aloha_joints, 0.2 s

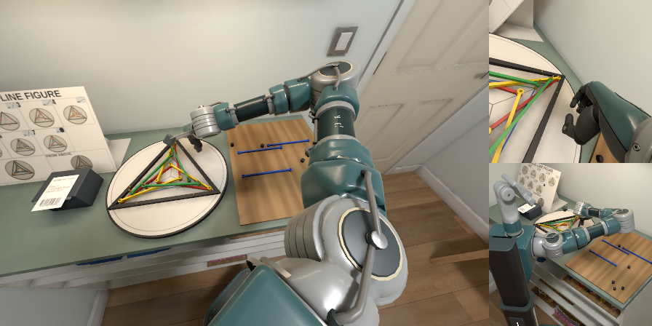R joints 103 64 -116 116 44 -57 79, 562 -238 61, 11 0 -99, 98 -15 11, 5, tips 17 32 106, 18 62 108, 7 43 74, -10 40 66, -21 39 60. Torso joints 624. Base. Head -45 51. Camera 107 -58 519, 44 -44 -78, -71 -71 0
[1.793, 1.114, -2.031, 2.028, 0.765, -1.000, 1.386, 0.06, 0.017, 0.032, 0.106, 0.018, 0.062, 0.108, 0.007, 0.043, 0.074, -0.010, 0.040, 0.066, -0.021, 0.039, 0.060, 0.624, 0.000, 0.000, 0.000, -0.784, 0.892]

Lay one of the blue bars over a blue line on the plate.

[1.797, 1.239, -2.043, 2.068, 0.732, -1.041, 1.412, 0.06, 0.017, 0.032, 0.106, 0.018, 0.062, 0.108, 0.007, 0.043, 0.075, -0.010, 0.040, 0.065, -0.021, 0.039, 0.060, 0.624, 0.000, 0.000, 0.000, -0.782, 0.891]
